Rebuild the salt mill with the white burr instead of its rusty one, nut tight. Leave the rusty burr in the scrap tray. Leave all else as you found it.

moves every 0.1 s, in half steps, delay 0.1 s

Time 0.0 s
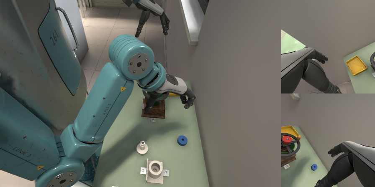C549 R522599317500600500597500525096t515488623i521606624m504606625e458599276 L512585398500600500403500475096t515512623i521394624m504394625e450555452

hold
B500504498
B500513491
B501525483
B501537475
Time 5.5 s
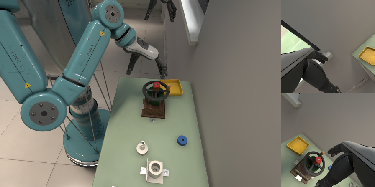C549 R507599354500600500600500494096t515488623i524605624m506606625e447584300 L522585433500600500400500506096t515512623i521394624m504394625e480555503

Re537440447
Re537440452
Re537438459
Re535438464
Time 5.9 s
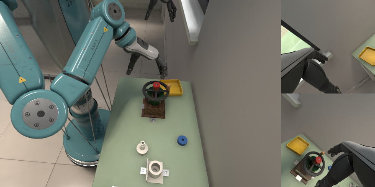C549 R506599354500600500600500494096t515488623i524605624m506606625e455571290 L522585433500600500400500506096t515512623i521394624m504394625e480556503

Re534436470
Re532438475
Re530438481
Re531438485
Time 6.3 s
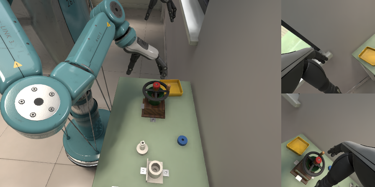C549 R506599354500600500600500494096t515488623i524605624m506606625e462558284 L522585433500600500400500506096t515512623i521394624m504394625e480555503

Re528438489
Re528438493
Re528436496
Re528436501
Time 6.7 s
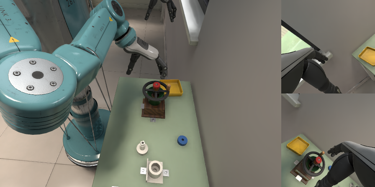C549 R506599354500600500600500494096t515488623i524605624m506606625e468545283 L522585433500600500400500506096t515512623i521394624m504394625e480555503

Re526438506
R501500502500504500500t500503501i500493501m500496500e526446510
R505502502500514500500t500509501i500487501m500491500e526472518
R510504501500530500500t500511501i500486501m500488500
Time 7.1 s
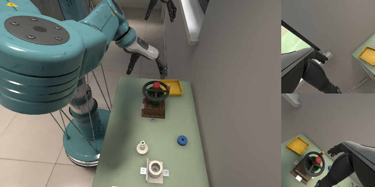C549 R507599354500600500600500491096t515489623i524601625m506604625e474535285 L522585433500600500400500506096t515512623i521394624m504394625e480555503

R515506503501548502500t500512500i500488500m500488500e537512546
R520508503500562500500t500511500i500489500m500488500e544514558
R523508503500568500500t500512500i500489500m500488500e541520562
R521510504500570500500t500514500i500489500m501488500e538522564
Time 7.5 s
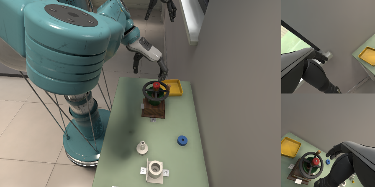C549 R510600354500600500590500456068t515504624i524585626m506589625e482538295 L522585433500600500400500506096t515512623i521394624m504394625e480555503

R521510504498570501500t500512500i500495500m501488500e539504565
R522510506498570501500t500510500i500495500m500495500e539482565
R524508505500570500500t500503500i500496500m500495500e535472563
R520508503499564498500t500502500i500497500m500497500e528470555
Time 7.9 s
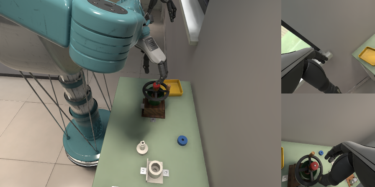C549 R515603355499600500556500417045t515518624i524577626m507578625e490536309 L522585433500600500400500506096t515512623i521394624m504394625e480555503

R515506503499550498500t500505499i500496499m500495499e520476544
R511502503500532500500t500499500i500499500m500499500e511482528
R504500500500516500500t500501500i500501500e505490513
R502500499i500501500m500501500
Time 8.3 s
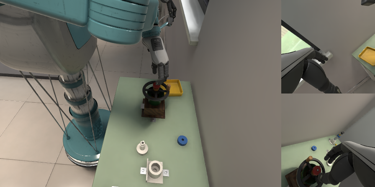C549 R518604356500600500526500404039t515520624i524573625m507574625e493532316 L522585433500600500400500506096t515512623i521394624m504394625e480555503

hold
hold
hold
Re501502497 L500506500e498518497
R500498500e503506496 L500514500e495534491
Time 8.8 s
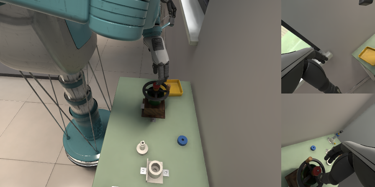C549 R518604356500600500525500403040t515519624i524574625m507575625e493532315 L522585433500600500400500506096t515512623i521394624m504394625e480557503

Re503510494 L500522500e497546490
Re505512493 L500526500e497550490
Re505514493 L500532500e499556489
Re505516493 L500536500e499558489
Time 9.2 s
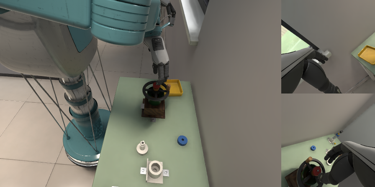C549 R518604355500600500525500403040t515519624i524574625m507575625e494535314 L522590433500600500400500506096t515512623i521394624m504394625e479567501

Re507520492 L500540500e500562488
Re507520492 L500540500e500564488
Re508520493 L500540500e500562488
Re508520493 L500538500e500558488
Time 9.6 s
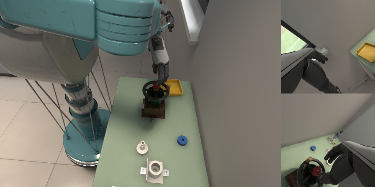C549 R518604355500600500526500403040t515519624i524574625m507575625e495539313 L522599433500600500400500506096t515512623i521394624m504394625e479581499

Re506520494 L500534500e500554488
R500502500e506518494 L500530500e500550488
Re505512497 L500524500e500544488
L500518500e498536488
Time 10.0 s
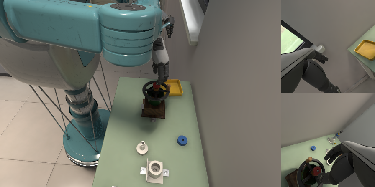C549 R518604355500600500525500403040t515519624i524574625m507575625e496543312 L522606433500600500400500506096t515512623i521394624m504394625e479591497

L500510500e496526489
Le495516491
hold
hold
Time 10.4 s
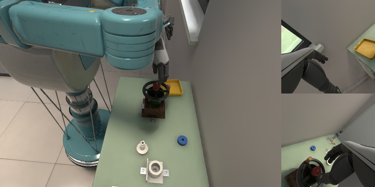C549 R518603355500600500525500403040t515519624i524574625m507575625e497543312 L522607433500600500400500506096t515512623i521394624m504394625e478595495

hold
R500512500t500501500e500496500
R500522500t500507499i500497500m500497500e501494502
R501528502t500501500i500499500m500498500e503492510
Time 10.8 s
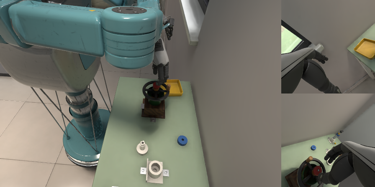C549 R518606355500600500526500403038t515521624i524574625m507574625e497543312 L522607433500600500400500506096t515512623i521394624m504394625e478595495

R501532502t500507499i500497500m500497500e503490510
R500534500t500498500i500501500m500500501e503486514
R500532500t500501500i500498500m500498500e503486514
R500526500t500505500i500493500m500493500
